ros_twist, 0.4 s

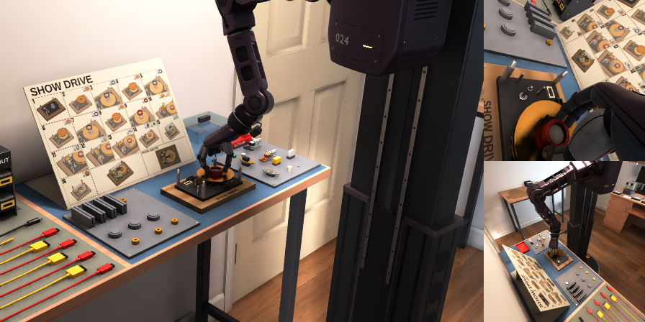R 118 -404 59, 0 -1 -100, 79 -61 1, 32, tips 14 16 105, 20 61 105, 5 61 105, -9 36 47, -18 35 43. Base. Camera 1024 763 754, -59 -69 -41, -78 63 6

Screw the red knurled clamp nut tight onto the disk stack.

twist: {linear: {x: 0.005, y: 0.001, z: 0.001}, angular: {x: -0.01, y: 0.01, z: 1.66}}
gripper: {position: 0.038}
thumb: {thumb_x: 0.000, thumb_y: -0.004, thumb_z: 0.000}
index: {index_x: 0.000, index_y: 0.004, index_z: 0.000}
middle: {middle_x: 0.000, middle_y: 0.004, middle_z: 0.000}
ring: {ring_x: 0.000, ring_y: 0.000, ring_z: 0.000}
little: {little_x: 0.000, little_y: 0.000, little_z: 0.000}
cmd_vel: {linear: {x: 0.000, y: 0.000}, angular: {z: 0.000}}
